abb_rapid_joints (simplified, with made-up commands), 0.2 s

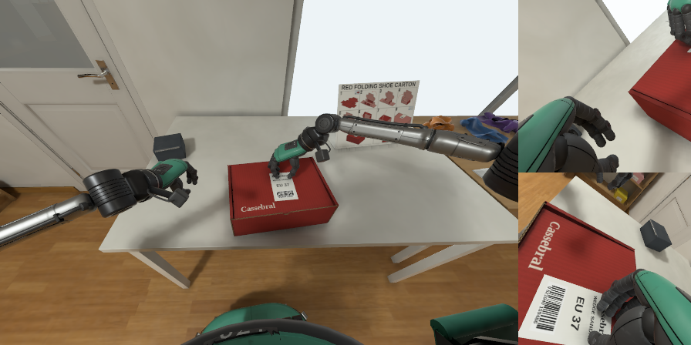R joints 85 54 -95 94 106 -50 -42, 501 -161 909, -1 -4 -100, 31 95 -5, 26, tips 15 26 125, 21 67 126, 4 67 125, -13 68 121, -27 70 110. L joints 50 66 -64 132 27 -54 56, 460 134 952, 24 -9 -97, -91 33 -26, 16, tips 15 -31 124, 24 -62 125, 6 -62 125, -10 -40 66, -22 -39 60. Torso joints 296. Base. Head -9 43. Camera 114 -13 1351, 68 -11 -73, -15 -99 1
T_ROB_R: MoveAbsJ [85.0,54.3,-95.3,93.8,106.2,-49.6,-41.8], v10, fine, tool0;
T_ROB_R: g_MoveTo 26.4;
T_ROB_R: Set_thumb [15.3,25.8,124.8];
T_ROB_R: Set_index [21.2,67.1,125.6];
T_ROB_R: Set_middle [4.2,67.4,125.2];
T_ROB_R: Set_ring [-12.5,67.5,121.4];
T_ROB_R: Set_little [-27.1,69.7,109.6];
T_ROB_L: MoveAbsJ [50.5,65.6,-64.4,131.5,26.8,-54.1,55.7], v10, fine, tool0;
T_ROB_L: g_MoveTo 15.9;
T_ROB_L: Set_thumb [14.9,-31.0,124.3];
T_ROB_L: Set_index [23.9,-61.9,124.9];
T_ROB_L: Set_middle [6.3,-62.0,124.9];
T_ROB_L: Set_ring [-9.7,-39.9,65.8];
T_ROB_L: Set_little [-21.7,-39.3,59.9];
Set_torso [295.6];
Set_base [0.0,0.0,0.0];
Set_head [-8.8,42.6];

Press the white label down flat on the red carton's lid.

T_ROB_R: MoveAbsJ [86.0,57.4,-95.5,99.2,104.3,-49.9,-38.5], v150, fine, tool0;
T_ROB_R: g_MoveTo 28.5;
T_ROB_R: Set_thumb [15.4,25.8,124.8];
T_ROB_R: Set_index [21.1,68.9,126.2];
T_ROB_R: Set_middle [4.0,69.0,126.0];
T_ROB_R: Set_little [-27.2,69.6,109.6];
T_ROB_L: MoveAbsJ [50.5,65.8,-64.4,131.7,26.8,-54.1,55.8], v10, fine, tool0;
T_ROB_L: g_MoveTo 16.0;
T_ROB_L: Set_thumb [15.2,-30.7,124.2];
T_ROB_L: Set_index [23.9,-62.1,125.0];
T_ROB_L: Set_middle [6.3,-62.2,124.8];
T_ROB_L: Set_ring [-9.8,-39.8,65.7];
T_ROB_L: Set_little [-21.5,-39.3,60.0];
Set_base [0.0,-0.1,0.0];
